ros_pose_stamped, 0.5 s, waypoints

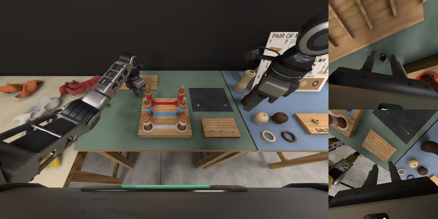R 341 -290 196, 0 0 -100, 77 -64 0, 30. L 559 155 13, 0 0 -100, -61 -80 0, 42. Base. Head 0 55. Camera 112 0 489, 57 0 -82, 0 -100 0
right_pose: {position: {x: 0.3410, y: -0.2901, z: 0.1963}, orientation: {x: -0.906, y: -0.424, z: 0.001, w: 0.001}}
right_gripper: {position: 0.0300}
left_pose: {position: {x: 0.5591, y: 0.1555, z: 0.0129}, orientation: {x: -0.948, y: 0.319, z: -0.001, w: 0.001}}
left_gripper: {position: 0.0418}
base: {forward: 0.0000, left: 0.0000, turn_left: 0.000}
head: {pan: 0.001, tilt: 0.959}

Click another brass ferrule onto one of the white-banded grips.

left_pose: {position: {x: 0.5588, y: 0.1557, z: 0.0130}, orientation: {x: -0.948, y: 0.319, z: -0.002, w: 0.001}}
left_gripper: {position: 0.0000}
base: {forward: 0.0003, left: 0.0000, turn_left: 0.000}
